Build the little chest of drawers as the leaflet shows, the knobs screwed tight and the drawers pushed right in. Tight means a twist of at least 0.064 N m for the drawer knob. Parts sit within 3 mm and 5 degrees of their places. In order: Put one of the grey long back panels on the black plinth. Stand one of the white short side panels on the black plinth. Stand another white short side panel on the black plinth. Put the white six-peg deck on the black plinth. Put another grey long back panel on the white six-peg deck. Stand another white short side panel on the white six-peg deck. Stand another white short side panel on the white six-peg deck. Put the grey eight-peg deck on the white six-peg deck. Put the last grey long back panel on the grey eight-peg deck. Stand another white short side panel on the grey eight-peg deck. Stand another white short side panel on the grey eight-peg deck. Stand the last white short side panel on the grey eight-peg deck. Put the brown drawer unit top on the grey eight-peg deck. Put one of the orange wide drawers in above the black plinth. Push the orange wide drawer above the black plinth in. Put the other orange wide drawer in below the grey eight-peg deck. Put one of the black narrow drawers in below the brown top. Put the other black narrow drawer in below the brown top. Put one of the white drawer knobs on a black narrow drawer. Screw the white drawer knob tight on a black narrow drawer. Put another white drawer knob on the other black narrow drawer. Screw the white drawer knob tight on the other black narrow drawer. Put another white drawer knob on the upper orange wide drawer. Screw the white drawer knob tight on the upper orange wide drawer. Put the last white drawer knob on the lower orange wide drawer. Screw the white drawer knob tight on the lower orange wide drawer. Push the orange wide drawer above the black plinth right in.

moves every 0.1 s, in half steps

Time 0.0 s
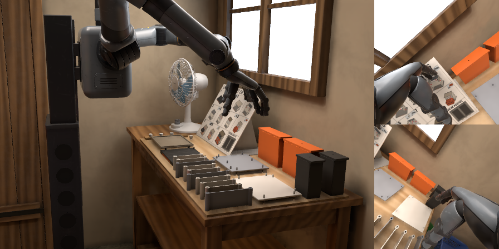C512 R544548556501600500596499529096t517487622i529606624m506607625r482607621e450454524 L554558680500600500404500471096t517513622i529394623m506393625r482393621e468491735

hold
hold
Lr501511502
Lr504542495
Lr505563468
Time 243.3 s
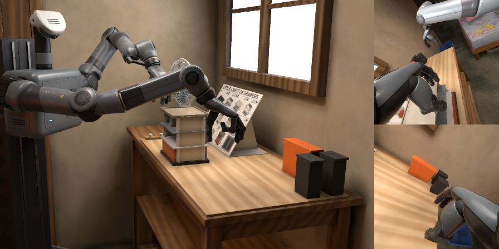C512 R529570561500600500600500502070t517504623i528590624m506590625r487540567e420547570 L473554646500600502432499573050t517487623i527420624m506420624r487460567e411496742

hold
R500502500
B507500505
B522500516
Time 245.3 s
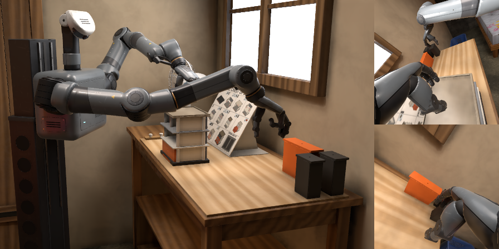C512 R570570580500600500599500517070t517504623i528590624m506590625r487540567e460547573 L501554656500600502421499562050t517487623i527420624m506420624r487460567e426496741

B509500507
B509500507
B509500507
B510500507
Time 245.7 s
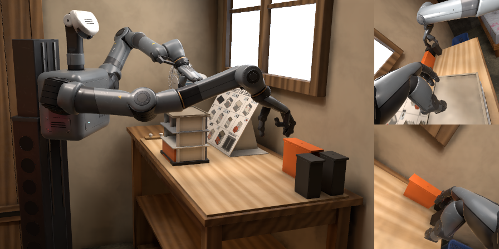C512 R575571583500600500598500519070t517504623i528590624m506590625r487540567e466547574 L504554658500600502420499560050t517487623i527420624m506420624r487460567e427496741

B511500507
B511500508
B511500508
B511500508
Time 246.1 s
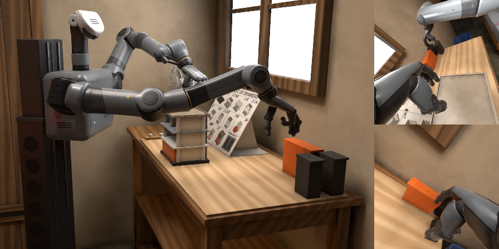C512 R581571587500600500598500521070t517504623i528590624m506590625r487540567e472547575 L509554660500600502419499558050t517487623i527420624m506420624r487460567e430496742

B510500507
B510500507
B511500508
B511500508
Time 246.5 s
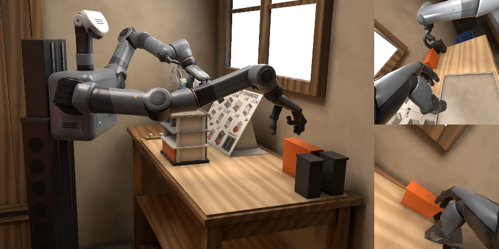C512 R586570590500600500597500524070t517504623i528590624m506590625r487540567e478547576 L512554661500600502417499556050t517487623i527420624m506420624r487460567e432496742

B510500507
B509500507
B509500507
B508500506
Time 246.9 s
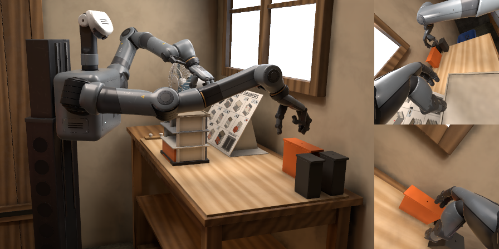C512 R592570594500600500597500526070t517504623i528590624m506590625r487540567e483547577 L516554663500600502416499555050t517487623i527420624m506420624r487460567e434496742

B508500505
B507500505
B506500505
B505500504
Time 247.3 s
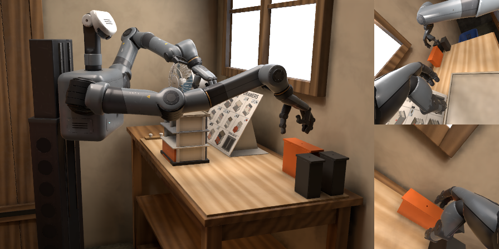C512 R595571596500600500596500527070t517504623i528590624m506590625r487540567e487547578 L519554665500600502415499553050t517487623i527420624m506420624r487460567e435496742

B505500503
B504500503
L500500498 B503500502
B502500501
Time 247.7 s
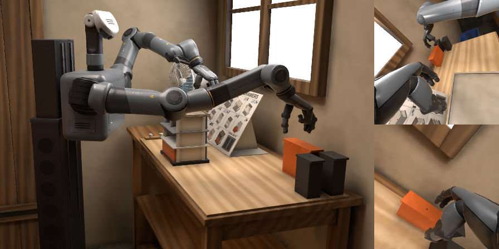C512 R598571598500600500596500528070t517504623i528590624m506590625r487540567e489547578 L520554666500600502415499553050t517487623i527420624m506420624r487460567e436496742

hold
hold
hold
hold
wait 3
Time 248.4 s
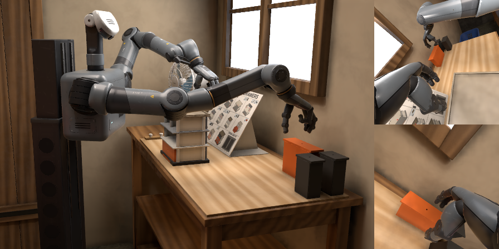C512 R598571598500600500596500528070t517504623i528590624m506590625r487540567e490547578 L520554666500600502415499553050t517487623i527420624m506420624r487460567e436496742

hold
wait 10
B500500505
B500500519
R500500502 L500500502 B500500538
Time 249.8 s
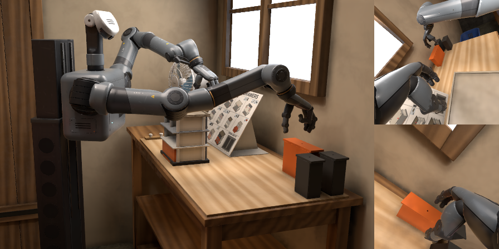C512 R598571601500600500595500530070t517504623i528590624m506590625r487540567e491547580 L520554667500600502414499551050t517487623i527420624m506420624r487460567e434496743

B500500549
R498498508 B500500547
B500500532
hold
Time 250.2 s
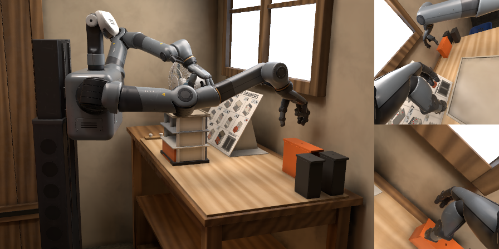C512 R601570627500600500591500541070t517504623i528590624m506590625r487540567e497547593 L515554683499600501408499540050t517487623i527420624m506420624r487460567e420496746

R502502490
L501500494
R500500498
hold
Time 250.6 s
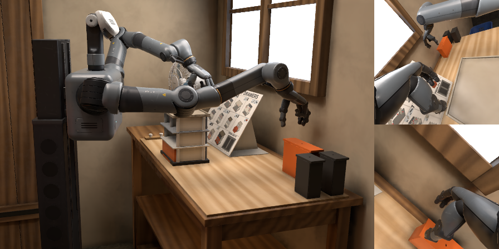C512 R601571627500600500591500542070t517504623i528590624m506590625r487540567e497547592 L515554683499600502408499539050t517487623i527420624m506420624r487460567e420496746

hold
hold
hold
R506500475500504500500
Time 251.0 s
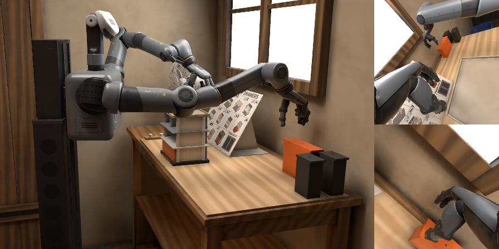C512 R601571627500600500591500542070t517504623i528590624m506590625r487540567e497547592 L515554683499600502408499539050t517487623i527420624m506420624r487460567e420496746

R509498449500508500500
R514498427500510500500
R516500418500510500500
R517504422500510500500
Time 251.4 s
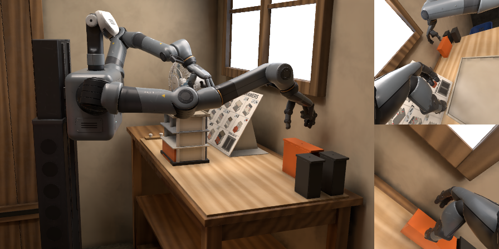C512 R604570613500600500593500536070t517504623i528590624m506590625r487540567e498547586 L515554683499600502408499539050t517487623i527420624m506420624r487460567e420496746

R514510436500508500500
R508520463500506500500
R503528486
R500520498
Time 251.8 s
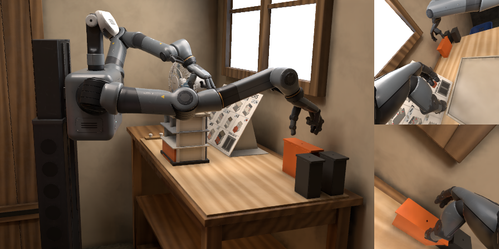C512 R606575604500600501595500531070t517504623i528590624m506590625r487540567e498548583 L515554683499600502408499539050t517487623i527420624m506420624r487460567e420496746

hold
hold
hold
R498512502
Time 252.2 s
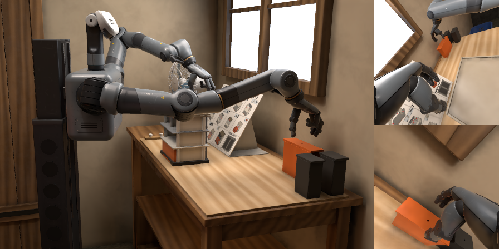C512 R606575604500600500595500531070t517504623i528590624m506590625r487540567e498549583 L515554683499600502408499539050t517487623i527420624m506420624r487460567e420496746

R498526502
R500534500
R500532500
R498532500498500500500
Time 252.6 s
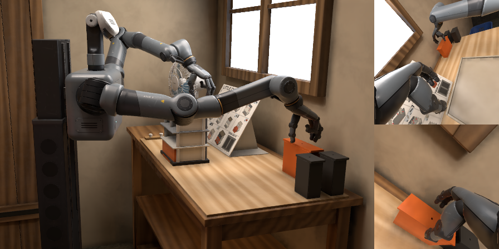C512 R606582604500600500595500531070t517504623i528590624m506590625r487540567e497553583 L515554683499600502408499539050t517487623i527420624m506420624r487460567e420496746

R500526500
R500516500
hold
hold
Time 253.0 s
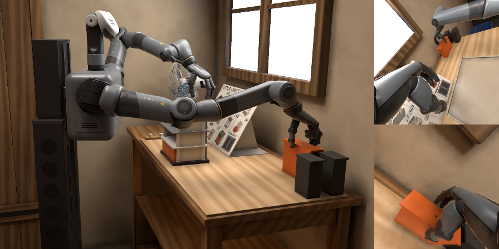C512 R606586604500600499595500532070t517504623i528590624m506590625r487540567e496555582 L515554683499600502408499539050t517487623i527420624m506420624r487460567e420496746

hold
hold
hold
R500498498
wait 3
Rt500506500i499494500m500495500
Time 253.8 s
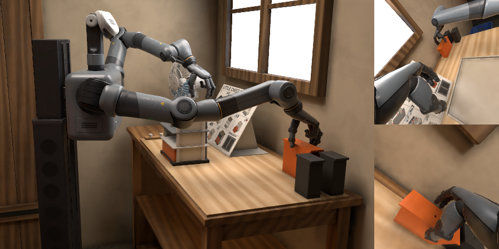C512 R606585604500600499595500531070t517504623i528590624m506590625r487540567e497555582 L515554683499600502408499539050t517487623i527420624m506420624r487460567e420496746

hold
Rt500506500i499494500m500495500
Rt500505500i499494500m500495500
Rt500505500i499494500m500495500
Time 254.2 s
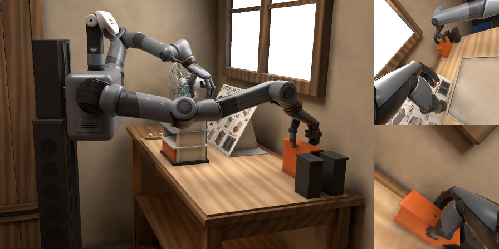C512 R606585604500600499595500531056t517511623i527582624m506583625r487540567e497555582 L515554683499600502408499539050t517487623i527420624m506420624r487460567e420496746

Rt500504500i500495500m500495500
Rt500499500i500495500m500495500
Ri500501500m500495500
Rt500504500i500499500m500499500
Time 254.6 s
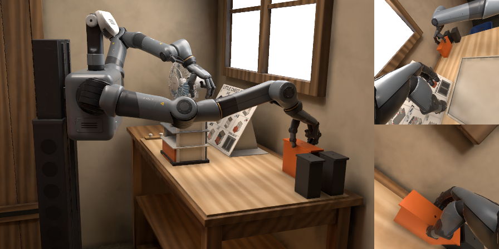C512 R606585604501600499595500531051t517510623i526578625m506578625r487540567e497555582 L515554683499600502408499539050t517487623i527420624m506420624r487460567e420496746

Rt501513499i500496500m500498499r500500498
Rt501519498i499492499m500494498r500500497
Rt501518498i499492499m500492498r500500497
R500486500t501518498i499490499m500490498r500500497
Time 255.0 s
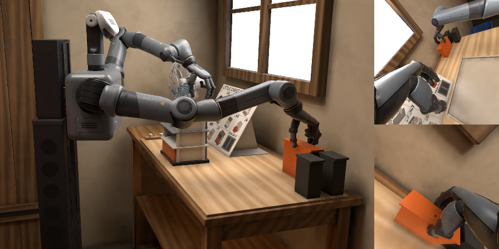C512 R606585604500600499595500531048t517514623i526578625m506579625r487540564e497555582 L515554683499600502408499539050t517487623i527420624m506420624r487460567e420496746

R500460500r500500497
R500442500r500500497
R498440500m500491498r500500497
R498454500
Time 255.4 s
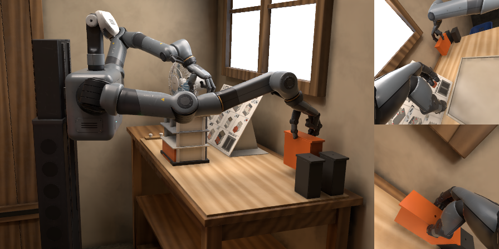C512 R606575604501600499595500531048t517513624i526578625m506578625r487540560e497549583 L515554683499600502408499539050t517487623i527420624m506420624r487460567e420496746

Rr500501497
R500496500
hold
Rr500501499
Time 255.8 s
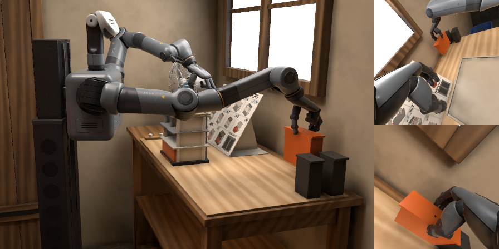C512 R606573604500600499595500531048t517513624i526578625m506578625r487541557e498548583 L515554683499600502408499539050t517487623i527420624m506420624r487460567e420496746

hold
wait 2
R498498502
R498498502
hold
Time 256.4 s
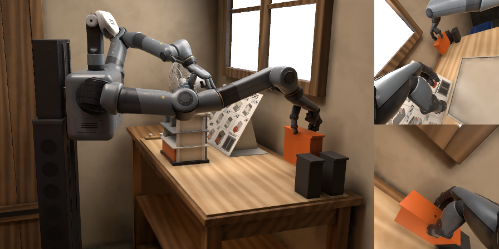C512 R606573604501600499595500532048t517513624i526578625m506578625r487542557e498548583 L515554683499600502408499539050t517487623i527420624m506420624r487460567e420496746

hold
B497500500
B488500499
B474500499
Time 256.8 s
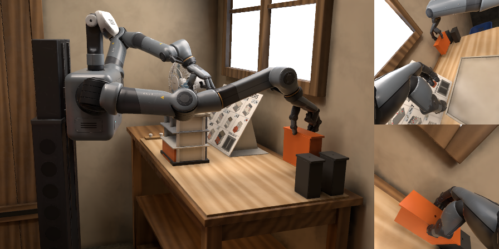C512 R604574604500600499595500531048t517513624i526578625m506578625r487542557e495548583 L514555683499600502408498539050t517487623i527420624m506420624r487460567e418496746

B461500499
B451500500
B444500500
B439500499
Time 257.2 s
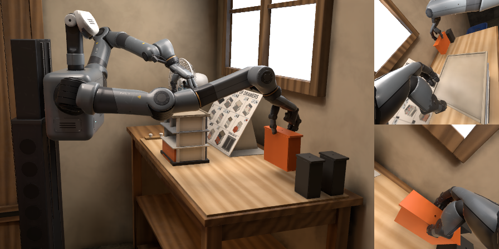C512 R583572603501600499595500531048t517513624i526578625m506578625r487542557e475548582 L493554682499600502408499540050t517487623i527420624m506420624r487460567e398496745

B437500499
B439500499
B445500499
B454500499
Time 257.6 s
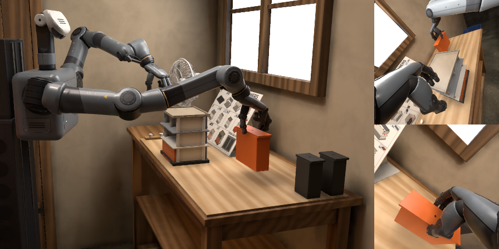C512 R557572602501600499595499531048t517513624i526578625m506578625r487542557e449548581 L466554681500600502408499540050t517487623i527420624m506420624r487460567e372496744

B465500499
B478500500
B490500500
hold
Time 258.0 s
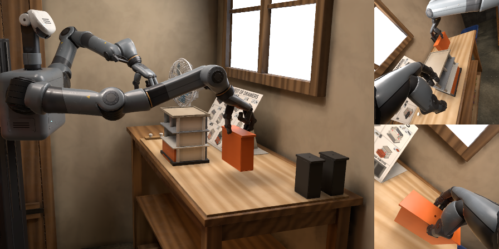C512 R546572601501600499595499531048t517513624i526578625m506578625r487542557e438548581 L456554680500600502408499540050t517487623i527420624m506420624r487460567e362496744

hold
hold
hold
hold
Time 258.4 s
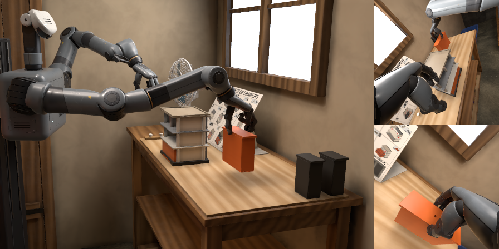C512 R547573601500600499595500531048t517513624i526578625m506578625r487542557e438548581 L456554680499600502408499540050t517487623i527420624m506420624r487460567e362496744

hold
hold
R480498481495506497500
R455494462489512494500e482590451
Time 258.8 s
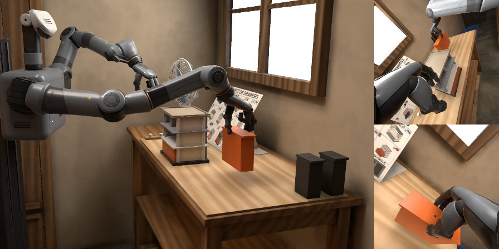C512 R545572600502600498596499529048t517513624i526578625m506578625r487542557e438552578 L456554681499600502408499540050t517487623i527420624m506420624r487460567e362496744

R435494441483518492500t502519497m500492498r500501500
R423490432479522491500
R417492429477524491500
R419492431477524491500
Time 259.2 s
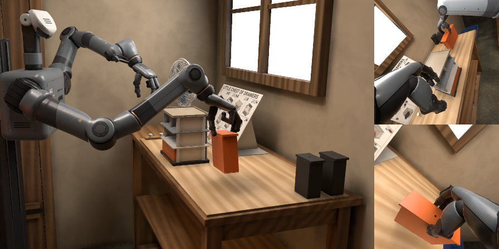C512 R530571586508598483599495515048t517514624i526578625m506578625r486543557e430572566 L456554680499600502408499540050t517487623i527420624m506420624r487460567e362496744

R418494435478524489500
R417496441476524487500
R418500453475522484500
R421502470476520480500e449550470
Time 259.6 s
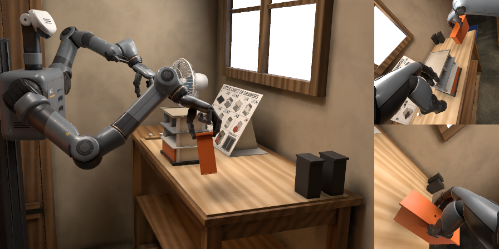C512 R515570574513594468599486501048t517514624i526578625m506578625r486543557e420584555 L456554680499600502408499540050t517487623i527420624m506420624r487460567e362496744

R424504483476518476500
R426506492477516474500
R429508499479514475500
R429510505479512473500
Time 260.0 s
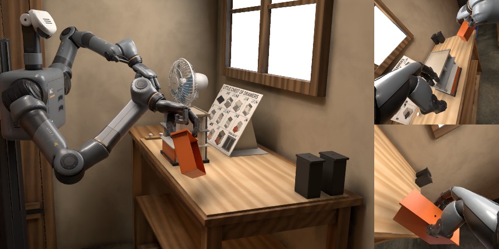C512 R499571570525583451594467493048t517514624i526578625m506578625r486543557e407594549 L456554680499600502408499540050t517487623i527420624m506420624r487460567e362496744

R430510511480508469500
R431512518483504468500
R432514522485498466500
R433514524485494466500e431510460
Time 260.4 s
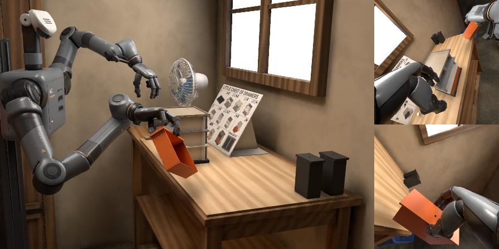C512 R485573573541568439583445494048t517514624i526578625m506578625r486543557e393599543 L456554680499600502408499540050t517487623i527420624m506420624r487460567e362496744

R434514522489492467500e432502456
R436514523491488467500e430496456
R436514523493484468500e426488453
R436514523497480469500e429478452
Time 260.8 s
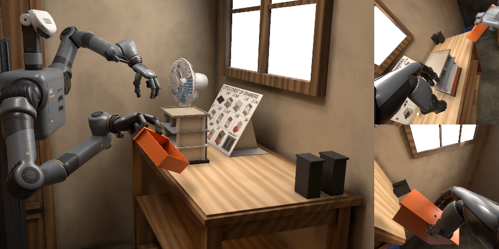C512 R469576579564548440564424507048t517514624i526578625m506578625r486543557e378599533 L456554680499600502408499540050t517487623i527420624m506420624r487460567e362496744

R437516525499478469500
R441516526500476471500
R446516531502472474500
R447516536503470476500
